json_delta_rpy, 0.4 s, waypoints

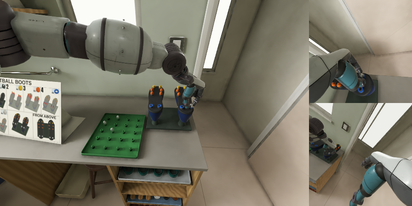R 469 -433 469, 0 0 -100, 100 0 0, 119, tips 21 -14 152, 30 130 154, 6 130 155. L 714 -144 174, 1 -1 -100, -53 85 -1, 9, tips 22 -37 153, 24 -78 154, 9 -56 82. Base. Head 3 36. Camera 243 5 514, 81 4 -59, 5 -100 0

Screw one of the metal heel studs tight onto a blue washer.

{"right": {"position": {"x": 0.0, "y": -0.4, "z": -0.2}, "rotation": {"roll": 0.1, "pitch": 0.1, "yaw": 0.0}, "thumb": {"thumb_x": 0.0, "thumb_y": 0.1, "thumb_z": 0.0}, "index": {"index_x": 0.0, "index_y": -0.1, "index_z": 0.0}}, "left": {"position": {"x": -1.3, "y": 0.3, "z": -0.7}, "rotation": {"roll": -0.3, "pitch": -0.2, "yaw": 30.4}, "grip": 0.06, "thumb": {"thumb_x": 0.2, "thumb_y": -0.8, "thumb_z": -0.2}, "middle": {"middle_x": 0.0, "middle_y": 1.0, "middle_z": 2.0}}, "base": {"forward": -0.2, "left": 0.6, "turn_left": -0.1}, "head": {"pan": 0.2, "tilt": 0.0}}
